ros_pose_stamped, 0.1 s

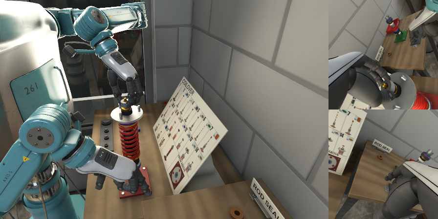R 439 -220 920, 0 14 -99, 100 -4 0, 72, tips 15 -12 123, 16 105 124, 6 44 74. L 400 -18 1039, 0 0 -100, -92 39 0, 20, tips 15 -28 124, 24 -63 126, 6 -62 125. Base. Camera 573 -535 1329, -10 85 -51, 99 12 0
right_pose: {position: {x: 0.4389, y: -0.2203, z: 0.9201}, orientation: {x: -0.721, y: -0.690, z: -0.049, w: 0.048}}
right_gripper: {position: 0.0720}
right_thumb: {thumb_x: 0.0151, thumb_y: -0.0123, thumb_z: 0.1230}
right_index: {index_x: 0.0156, index_y: 0.1055, index_z: 0.1238}
right_middle: {middle_x: 0.0061, middle_y: 0.0440, middle_z: 0.0740}
left_pose: {position: {x: 0.4001, y: -0.0185, z: 1.0391}, orientation: {x: -0.551, y: 0.834, z: -0.001, w: 0.000}}
left_gripper: {position: 0.0198}
left_thumb: {thumb_x: 0.0153, thumb_y: -0.0281, thumb_z: 0.1244}
left_index: {index_x: 0.0239, index_y: -0.0634, index_z: 0.1255}
left_middle: {middle_x: 0.0058, middle_y: -0.0624, middle_z: 0.1247}
base: {forward: 0.0000, left: 0.0000, turn_left: 0.000}

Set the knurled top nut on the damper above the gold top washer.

right_pose: {position: {x: 0.4391, y: -0.2203, z: 0.9201}, orientation: {x: -0.721, y: -0.689, z: -0.049, w: 0.048}}
right_gripper: {position: 0.0716}
right_thumb: {thumb_x: 0.0150, thumb_y: -0.0120, thumb_z: 0.1231}
right_index: {index_x: 0.0158, index_y: 0.1056, index_z: 0.1242}
right_middle: {middle_x: 0.0061, middle_y: 0.0440, middle_z: 0.0738}
left_pose: {position: {x: 0.4004, y: -0.0185, z: 1.0378}, orientation: {x: -0.432, y: 0.902, z: -0.001, w: 0.000}}
left_gripper: {position: 0.0045}
left_thumb: {thumb_x: 0.0172, thumb_y: -0.0502, thumb_z: 0.1170}
left_index: {index_x: 0.0222, index_y: -0.0514, index_z: 0.1214}
left_middle: {middle_x: 0.0058, middle_y: -0.0539, middle_z: 0.1212}
base: {forward: -0.0001, left: 0.0000, turn_left: 0.000}
